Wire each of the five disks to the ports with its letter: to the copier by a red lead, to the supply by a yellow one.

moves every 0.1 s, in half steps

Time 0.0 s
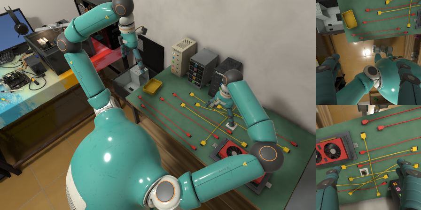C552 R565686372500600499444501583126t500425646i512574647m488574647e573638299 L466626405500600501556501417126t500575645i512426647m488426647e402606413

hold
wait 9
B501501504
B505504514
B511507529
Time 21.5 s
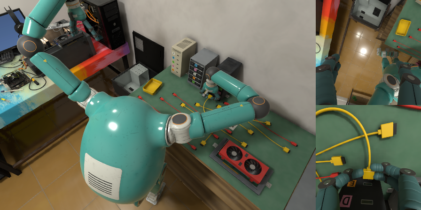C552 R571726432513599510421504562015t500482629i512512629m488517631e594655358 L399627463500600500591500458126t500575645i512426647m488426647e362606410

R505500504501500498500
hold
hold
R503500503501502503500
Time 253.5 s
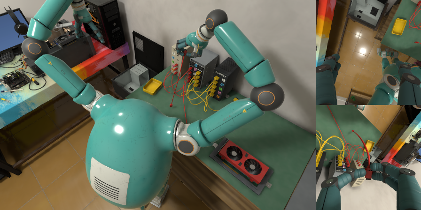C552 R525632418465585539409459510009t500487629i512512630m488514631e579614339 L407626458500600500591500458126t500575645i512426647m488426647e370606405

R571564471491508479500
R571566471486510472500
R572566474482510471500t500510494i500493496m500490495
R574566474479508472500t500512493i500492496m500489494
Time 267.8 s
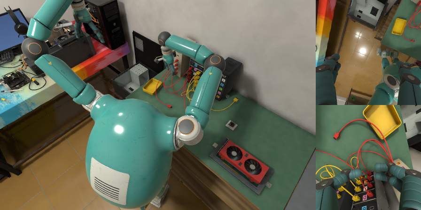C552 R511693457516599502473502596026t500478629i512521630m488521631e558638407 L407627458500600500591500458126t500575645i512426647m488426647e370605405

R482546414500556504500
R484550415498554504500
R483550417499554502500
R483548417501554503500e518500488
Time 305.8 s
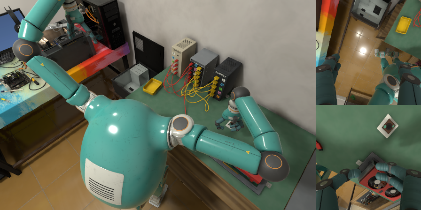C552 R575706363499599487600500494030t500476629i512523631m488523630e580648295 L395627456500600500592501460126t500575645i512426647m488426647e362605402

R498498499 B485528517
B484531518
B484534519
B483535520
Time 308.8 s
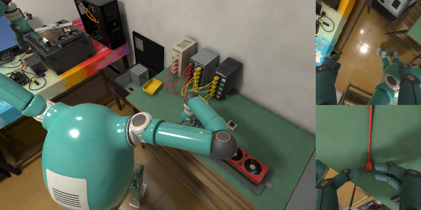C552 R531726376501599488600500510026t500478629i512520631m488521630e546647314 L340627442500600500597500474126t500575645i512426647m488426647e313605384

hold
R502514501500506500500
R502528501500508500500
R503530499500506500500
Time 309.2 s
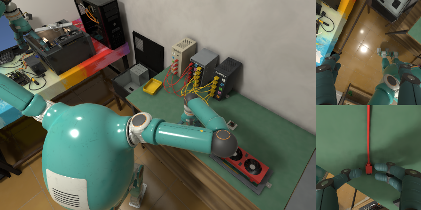C552 R531730377501599488600500506026t500478629i512520631m488521630e547646315 L340627442500600500597500474126t500575645i512426647m488426647e313605384

R503524499
R500518500
R500514500
R500508500
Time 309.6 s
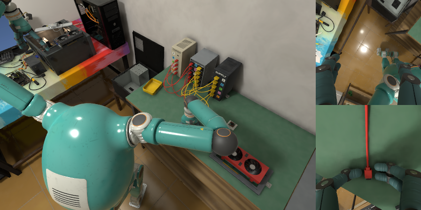C552 R532733376501599488600500505025t500478629i512520629m488521630e547646316 L340627442500600500597500474126t500575645i512426647m488426647e313605384

hold
Rt500509500i500493501m500492500
Rt500503500i500500501m500498500
Rt500507497i500496499m500495498
Rt500510495i500493498m500492496
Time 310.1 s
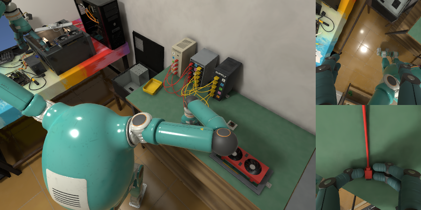C552 R532733376501599488600500505017t500483628i512517628m488517630e547646316 L340627442500600500597500474126t500575645i512426647m488426647e313605384

R498504499t500511495i500492498m500491496
Ri500493498
Rt500508496i500493499m500491497
Rt500508496
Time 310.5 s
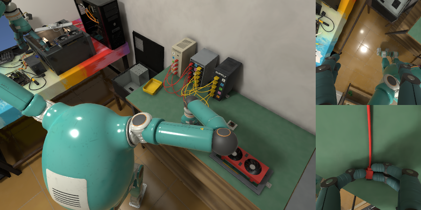C552 R532733377501599488600500505010t500487627i512514628m488515629e547646316 L340627442500600500597500474126t500575645i512426647m488426647e313605384

Rt500509495i500493498m500490496
Ri500493498
hold
R498502499
R500496500
R499484502500500500500
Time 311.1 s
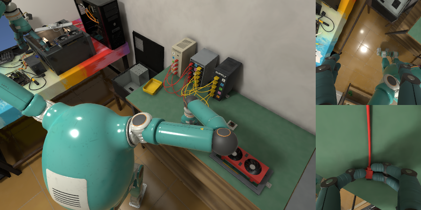C552 R531733377501599488600500505010t500487628i512513628m488515630e547646316 L340627442500600500597500474126t500575645i512426647m488426647e313605384

R500466506t500508496i500495498m500491496
R490456520500490500500t500507497m500492497
R472452547500466500500
R456452568500444500500
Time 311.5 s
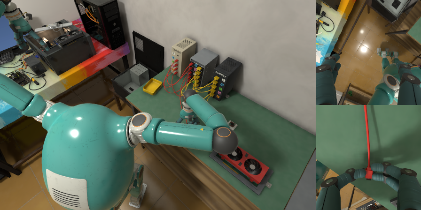C552 R529724382502599489599500517009t500487628i512513629m488514630e549646320 L340626442500600500597500474126t500575645i512426647m488426647e313605384

R449458581498432499500
R447466584498428499500
R446468583500428500500
R446468582500428500500
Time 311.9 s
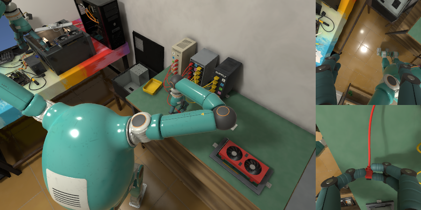C552 R517716400508599491576500565009t500487628i512513629m488514630e553645344 L340627443500600500597501474126t500575645i512426647m488426647e313605384

R446466582500428500500e491488605
R453460582500432500500e481480596
R465448583500438500500
R480442583500442500500
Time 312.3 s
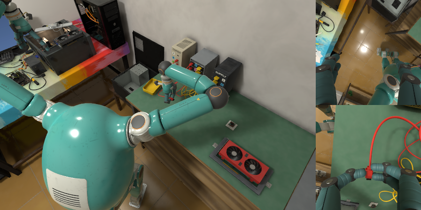C552 R507706418512599495534500594009t500487628i512513629m488514630e549642365 L340627443500600500597501474126t500575645i512426647m488426647e313605384

R497442585500446500500
R508444590498448499500
R511446593498448499500t500508495
R510448595498446499500t500509495i500494498m500491496e468484556
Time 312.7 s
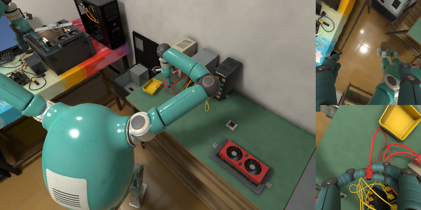C552 R508694439513599499493502600009t500487628i512513629m488514630e544640378 L340627442500600500597501474126t500575645i512426647m488426647e313605384

R510452595501446498500t500510494i500493497m500490495
R512456596501446498500t500511493i500492496
R513464599499444497500i500491496m500489495
R511474602502442496500
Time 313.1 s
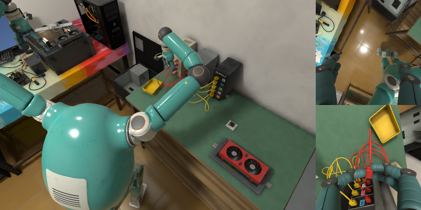C552 R510684460512599503453503588009t500487628i512513629m488515630e535638392 L340627442500600500597501474126t500575645i512426647m488426647e313605384

R512490605502442496500e446502562
R516508596501450498500
R525532575501466498500
R530544554501482498500
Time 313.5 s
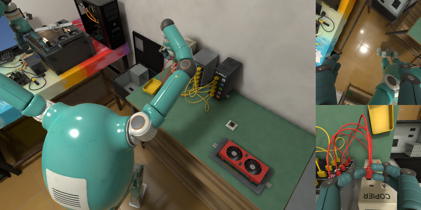C552 R514686481511599507425504566009t500487629i512512630m488514630e524641405 L340627443500600500597500474126t500575645i512426647m488426647e313605384

R530530537
R523512523503500499500i500492496
R512502512t500508495i500495497m500492496
hold
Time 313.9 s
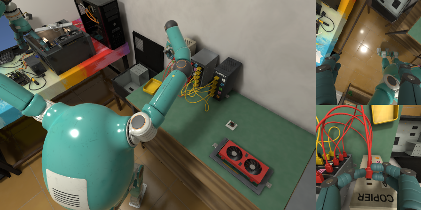C552 R518690486512599508424504564009t500487629i512512630m488514630e521644409 L340627442500600500597500474126t500575645i512426647m488426647e313605384

hold
R502500505499502502500i500494497
R504498510498504506500
R504498510
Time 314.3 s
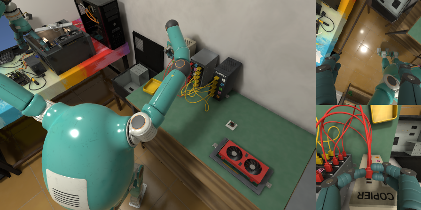C552 R519690487510599507425503566009t500487629i512513630m488514630e519644410 L340627442500600500597500474126t500575645i512426647m488426647e313605384

R508500508
R508500508
R508500508
R506500507
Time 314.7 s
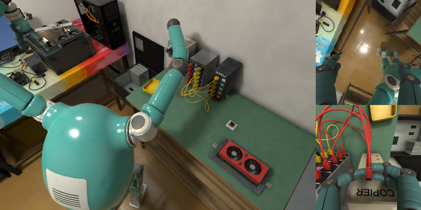C552 R520690489509599507425503566009t500487629i512513630m488514630e516645412 L340627442500600500597500474126t500575645i512426647m488426647e313605384

R506498507
R507500505t500509495m500491496
Rt500511494i500492496m500490495
Rt500512493m500489495
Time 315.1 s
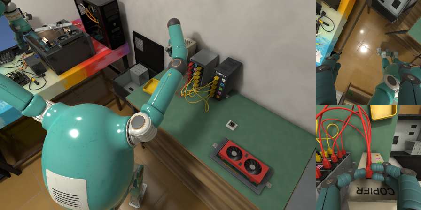C552 R521689490509599507425503566009t500487629i512512629m488514630e515645412 L340627442500600500597500474126t500575645i512426647m488426647e313605384

hold
R505500504
R508502508
R511502511
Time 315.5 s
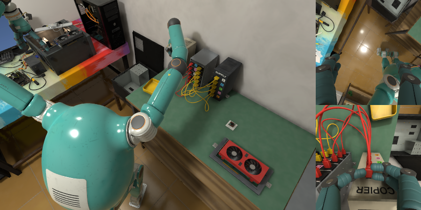C552 R521689490509599507425503566009t500487629i512512629m488514631e515645413 L340627442500600500597500474126t500575645i512426647m488426647e313605384

R514502514
R515502515
R515502515
R517502516
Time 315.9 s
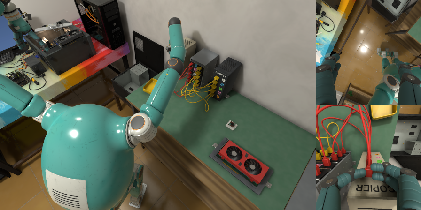C552 R522689491509599506424503565009t500487629i512512629m488514631e511645415 L340626442500600501596500474126t500575645i512426647m488426647e313605384

R519504517
hold
R514504512
R510504508
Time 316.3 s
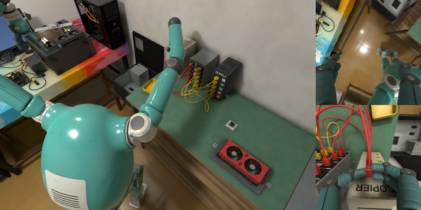C552 R522689491509599506424503565009t500487629i512512629m488514631e511645415 L340626442500600501597500474126t500575645i512426647m488426647e313605384

R503504503
R500502500
R498502499
hold
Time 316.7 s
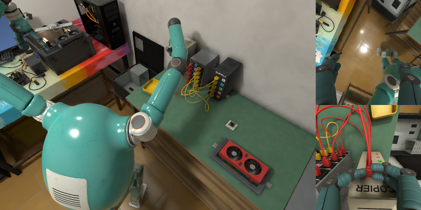C552 R522689490510599507425503566009t500487629i512512629m488514631e515645413 L340627443500600500597500474126t500575645i512426647m488426647e313605384

R500502500
hold
Rt500508495i500495497m500493496
Rt500503499i500498500m500497499
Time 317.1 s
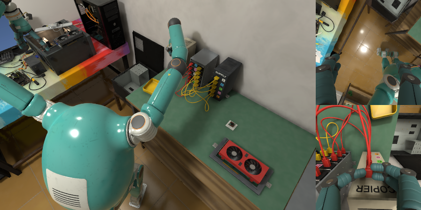C552 R522689490510599507425503566009t500487629i512512629m488514631e515645413 L340627442500600500597500474126t500575645i512426647m488426647e313605384

Rt500499500i500501500m500501500
Rt500498500i500502500m500502500
Rt500497500i500503500m500503500
Rt500496500i500504500m500504500
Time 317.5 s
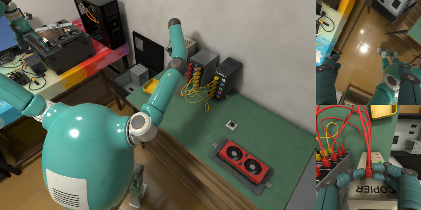C552 R522689490510599507425503566014t500484629i512515630m488516631e515645413 L340627442500600500597500474126t500575645i512426647m488426647e313605384

Rt500492500i500506500m500507500
Rt500494500
Rm500506499
Rt500499500
